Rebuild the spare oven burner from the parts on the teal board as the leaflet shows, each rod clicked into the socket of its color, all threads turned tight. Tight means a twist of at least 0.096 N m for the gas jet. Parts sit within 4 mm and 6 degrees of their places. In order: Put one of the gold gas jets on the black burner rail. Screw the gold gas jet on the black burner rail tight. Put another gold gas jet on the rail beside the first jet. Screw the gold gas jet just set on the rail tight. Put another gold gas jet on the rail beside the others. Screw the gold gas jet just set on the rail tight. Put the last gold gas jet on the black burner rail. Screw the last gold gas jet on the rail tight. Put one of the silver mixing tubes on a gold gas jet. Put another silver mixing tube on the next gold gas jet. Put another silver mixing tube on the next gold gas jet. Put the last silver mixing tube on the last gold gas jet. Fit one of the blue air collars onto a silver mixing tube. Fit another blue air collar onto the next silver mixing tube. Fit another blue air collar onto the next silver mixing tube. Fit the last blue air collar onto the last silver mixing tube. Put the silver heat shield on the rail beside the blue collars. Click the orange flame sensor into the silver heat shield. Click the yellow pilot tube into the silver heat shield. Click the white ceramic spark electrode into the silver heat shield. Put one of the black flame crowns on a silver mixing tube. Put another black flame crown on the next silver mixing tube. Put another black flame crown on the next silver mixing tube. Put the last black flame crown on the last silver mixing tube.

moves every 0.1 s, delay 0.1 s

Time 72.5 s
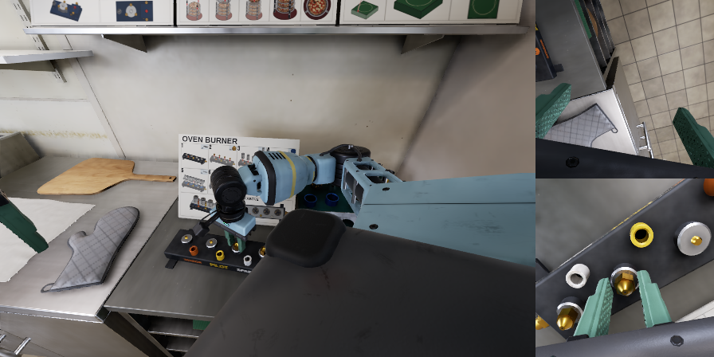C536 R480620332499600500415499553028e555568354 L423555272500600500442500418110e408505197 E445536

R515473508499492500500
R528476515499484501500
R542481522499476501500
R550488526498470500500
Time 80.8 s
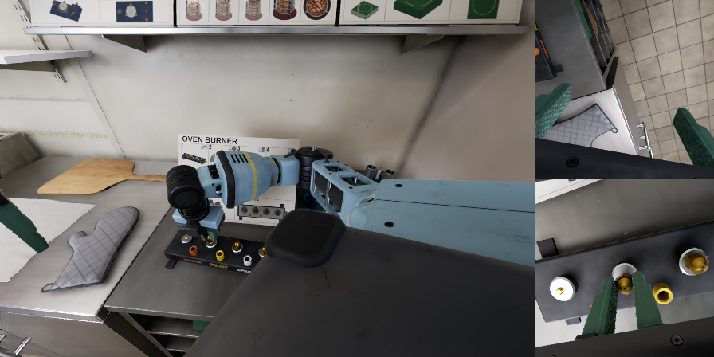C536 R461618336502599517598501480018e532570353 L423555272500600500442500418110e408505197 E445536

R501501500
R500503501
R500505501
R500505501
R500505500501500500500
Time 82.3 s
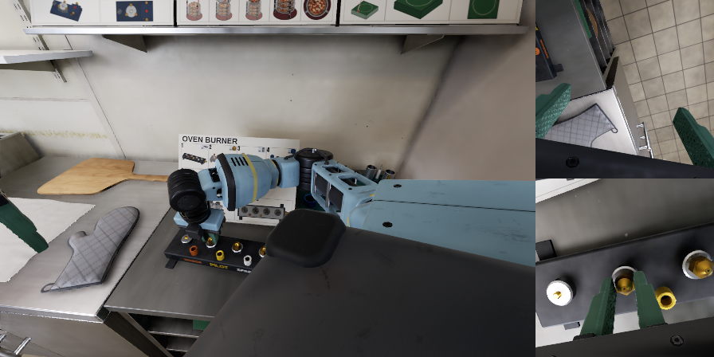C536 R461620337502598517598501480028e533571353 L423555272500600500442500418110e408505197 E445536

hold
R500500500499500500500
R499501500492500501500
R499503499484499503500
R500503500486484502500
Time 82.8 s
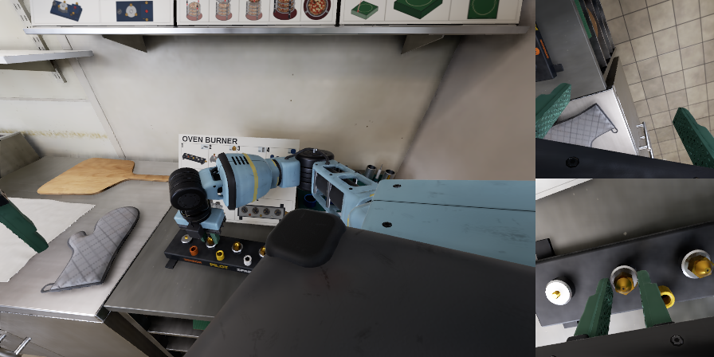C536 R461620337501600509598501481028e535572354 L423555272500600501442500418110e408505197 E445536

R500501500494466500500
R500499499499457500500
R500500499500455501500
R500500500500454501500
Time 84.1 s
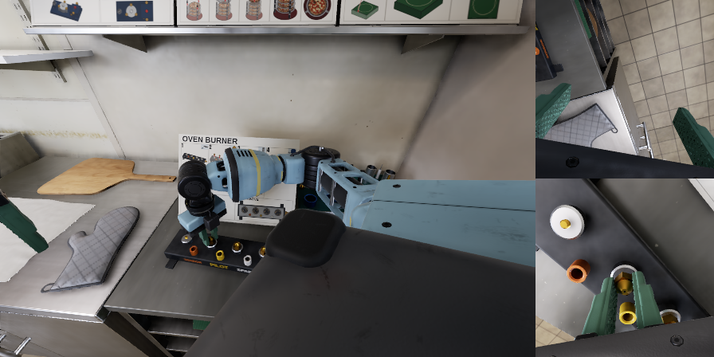C536 R461621336499600500575501566018e537570354 L423555272500600500442500418110e408505197 E445536

R501500500500552499500
R501500500500553499500
R501500500500553500500
R501500500500552499500
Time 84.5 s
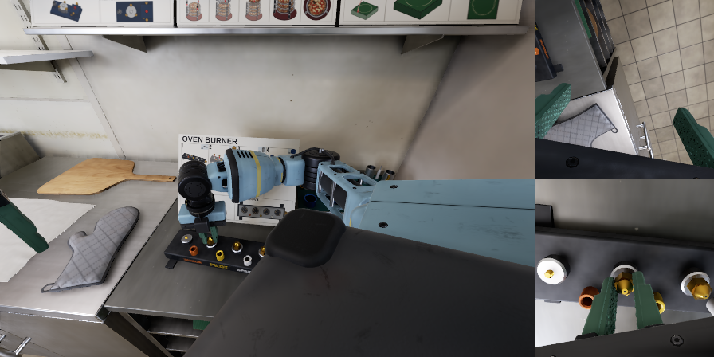C536 R461621337499600500600502493018e537572354 L423555272500600500442500418110e408505197 E445536

R501500500500552499500e499502500
R501501500500552499500
R501501500500552499500
R501501500500552499500
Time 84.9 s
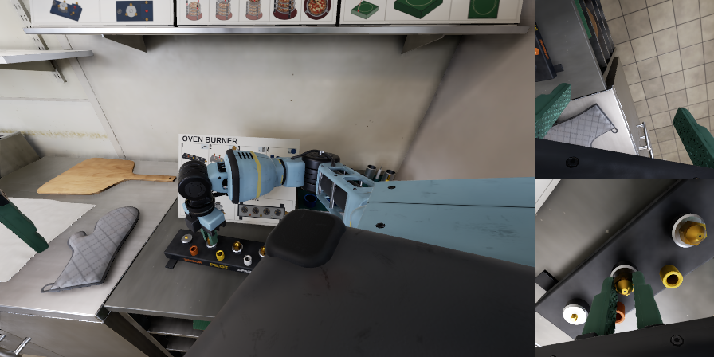C536 R461621336499600501565501424018e537574353 L424555272500600501442500418110e408505197 E445536

R501501500500552499500
R501501500500553499500
R501501500499553499500e499503499
R501501500499552499500
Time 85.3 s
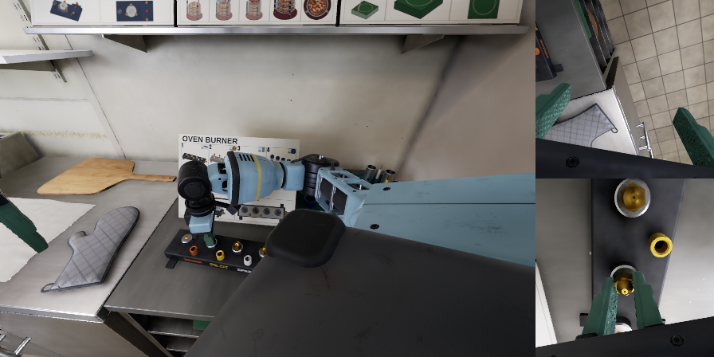C536 R461621336499600501491501400018e537576352 L423555272500600501442500418110e408505197 E445536

R500501500500552499500
R500501500500552499500
R500501500500552500500
R500501500500552500500e500504498
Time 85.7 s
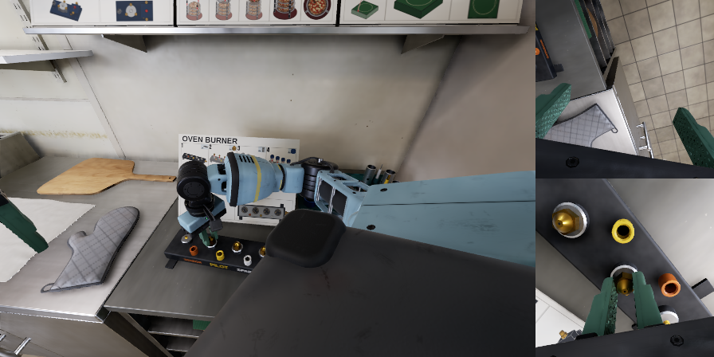C536 R461621336499600501423500436018e536579351 L423555272500600500442500418110e408505197 E445536

R500501500500552500500
R500501500500553500500
R500501500500553500500
R500501500500552500500
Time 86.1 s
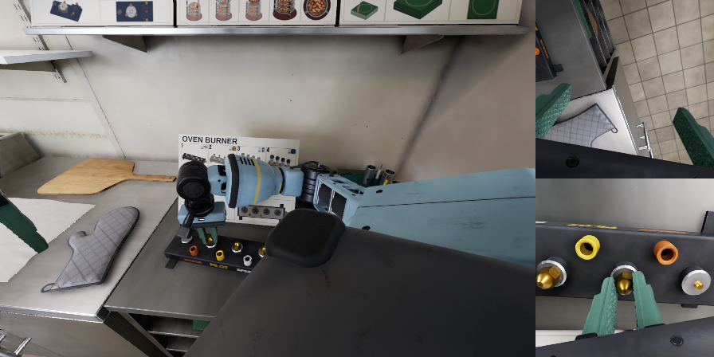C536 R461621337499600501400499510018e536581350 L423555272500600500442500418110e408505197 E445536

R500501500500552500500e500506498
R500501500500550500500
R500501500500538500500
R500501500499524500500
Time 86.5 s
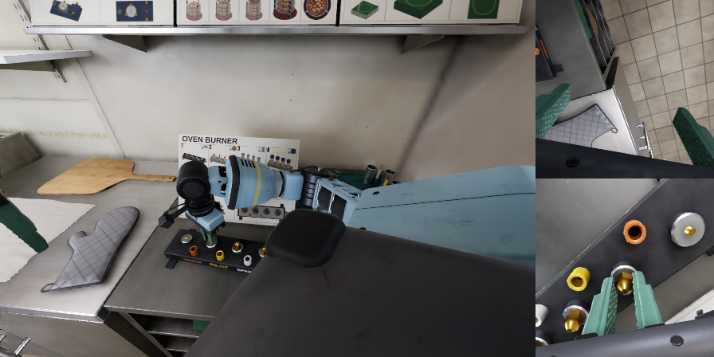C536 R461621337499600501430499572018e535584349 L423555272500600500442500418110e408505197 E445536

R500501500499518500500
R500501500500517500500
R500501500500517500500
R500501500500516500510
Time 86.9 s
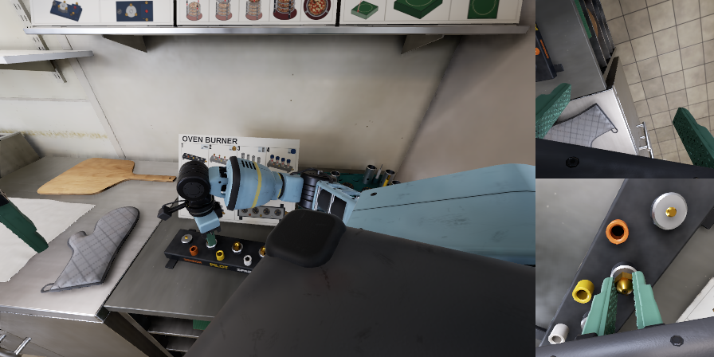C536 R461621337499600500452499588018e535586348 L423555272500600501442500418110e408505197 E445536

R500501500500510499500
hold
hold
R500500500500496501500
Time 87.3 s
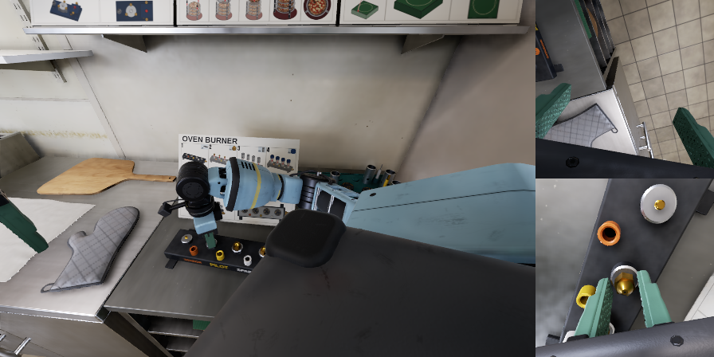C536 R461621336500600500460500592028e535586348 L423555272500600500442500418110e408505197 E445536

R500500500500478501500
R500500500500458500500e502490504
R500499500500449500500
R500499500500447500500
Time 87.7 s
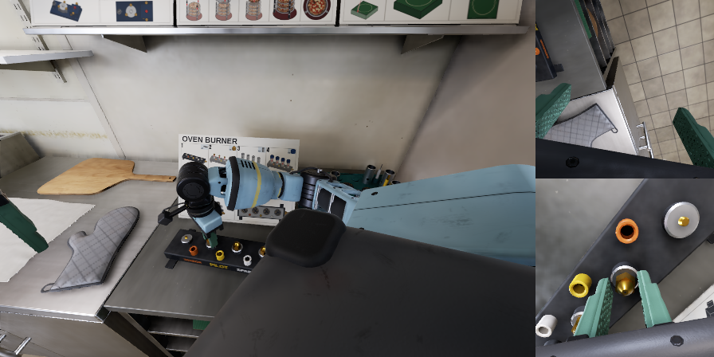C536 R461621337499600500419499559028e535583350 L423555272500600501442500418110e407505197 E445536

R501501500500446500500
R500500500499447500500
R500500500499447500500
R500500500500447500500
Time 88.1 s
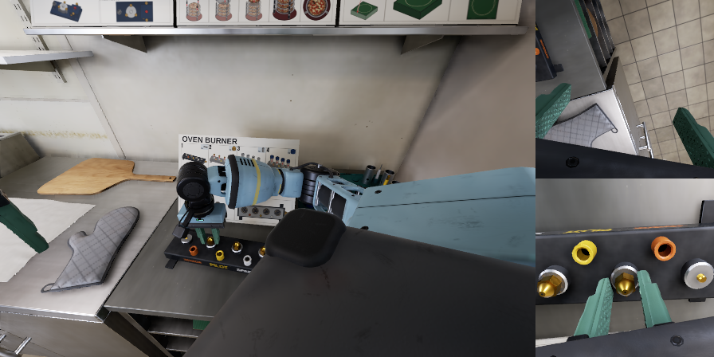C536 R461621336500600500402500482028e536581351 L423555272500600500442500418110e407505197 E445536

R500500500500447501500e501491504
R500500500500447501500
R501499500500447500500
R500499500500447500500
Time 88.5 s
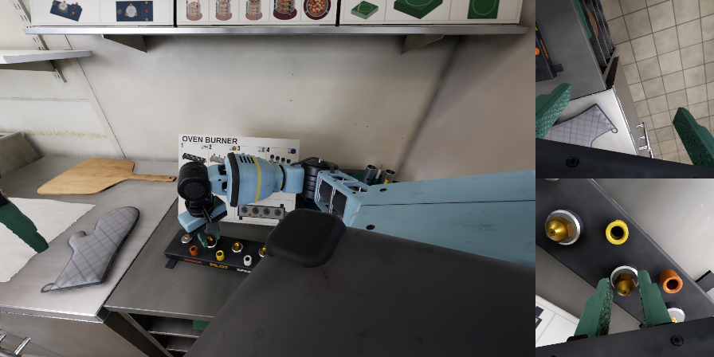C536 R461621336499600500445500417028e536577352 L423555272500600500442500418110e408505197 E445536

R500500500500447500500
R500500500500447500500
R500500500500447500500e500492502
R500500501500447500500
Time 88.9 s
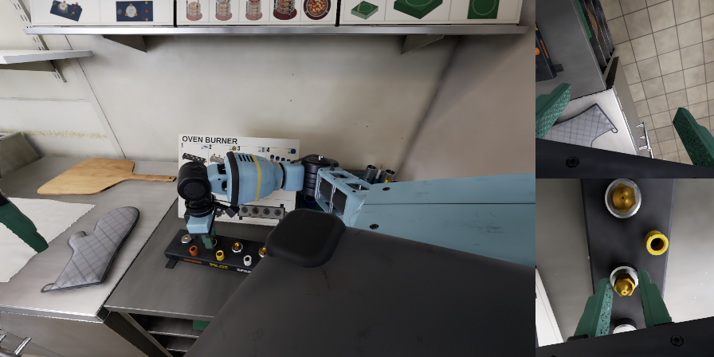C536 R461621336500600501522501402028e536575353 L423555272500600500442500418110e408505197 E445536

R500500501500447500500
R500501500500447500500
R500500500500447501500
R500500500500447501500
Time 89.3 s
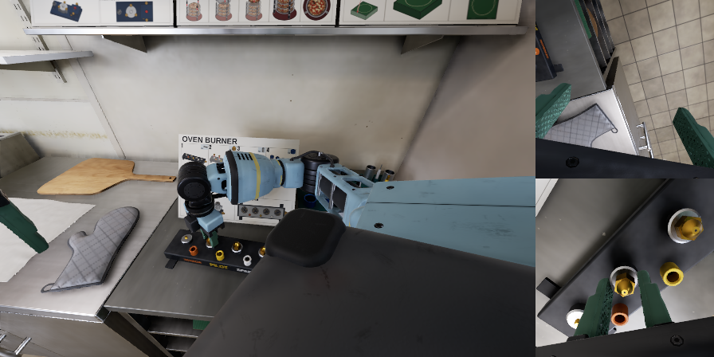C536 R461621337499600501586501448028e536573353 L423555272500600500442500418110e407505197 E445536

R500500500500448500500
R500500500500447500500e499493502
R499499500500447500500
R500500500500447500500
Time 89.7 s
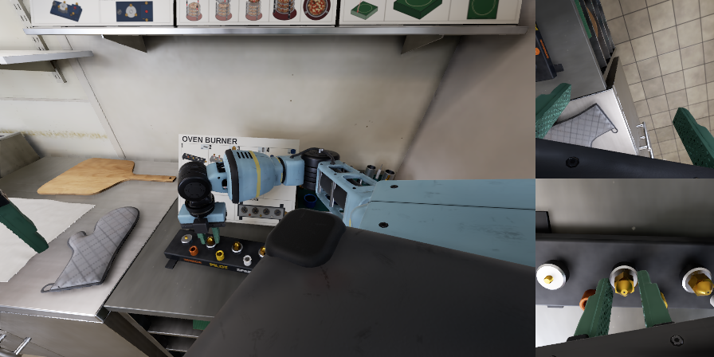C536 R461621337499600500597501525028e536571354 L423555272500600500442500418110e408505197 E445536

R500500500500447500500
R500500500500451500500
R500500500500469500500
R500500500
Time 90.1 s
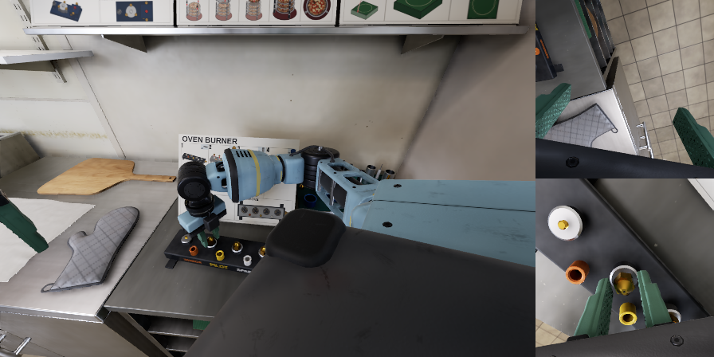C536 R461621337500600500560500580028e536570354 L423555272500600500442500418110e408505197 E445536

hold
R500500500500500501472
hold
R500500500
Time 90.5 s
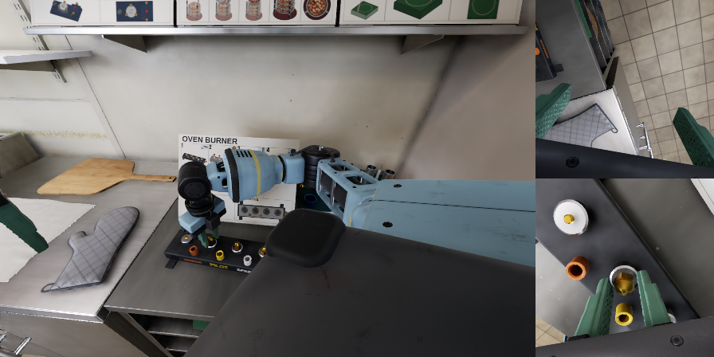C536 R461621336499600500559500581019e537570354 L423555272500600500442500418110e408505197 E445536

hold
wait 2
R500500500500522499500
R500500500500545499500e499500500
R500500500500552500500
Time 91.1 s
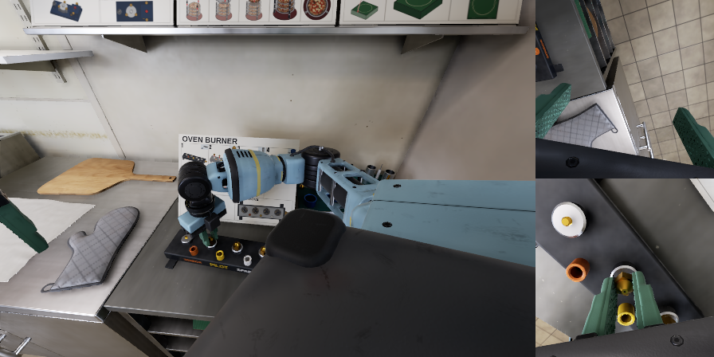C536 R461621336499600500576500565018e536570354 L423555272500600500442500418110e408505197 E445536

R500500500500552500500
R500500500500553499500
R500500500500553499500
R500500500500552500500
